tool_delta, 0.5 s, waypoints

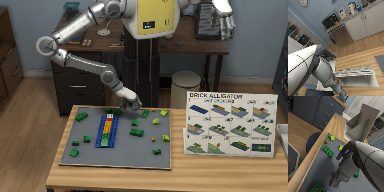R -65 1162 1494, -1 100 0, 97 1 -23, 25, tips 15 22 122, 17 79 123, 7 47 80, -11 44 71. L 325 669 1412, 0 100 0, -36 0 93, 104, tips 9 10 133, 25 -112 135, 6 -113 135, -11 -113 131. Base. Camera 1222, 0 58 81, 100 -1 0

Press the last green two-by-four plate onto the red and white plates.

R538571517499499513501t501500500i500500500m500500500r500500500 L499500500 B500500500
